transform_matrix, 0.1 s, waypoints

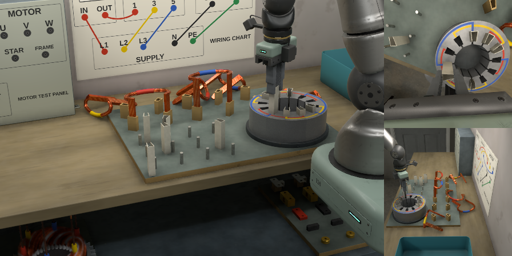R 84 -359 955, 0 -1 -100, -86 -51 0, 22. Base. Camera 739 982 1532, -28 -86 -42, -95 32 -2
matrix: 0.512 -0.859 0.002 0.084 -0.859 -0.512 -0.005 -0.359 0.005 0.001 -1.000 0.955; gripper: 0.022
base: 0.000 0.000 0.000

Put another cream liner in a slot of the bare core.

matrix: 0.522 -0.853 0.000 0.084 -0.853 -0.522 0.003 -0.359 -0.002 -0.001 -1.000 0.956; gripper: 0.019
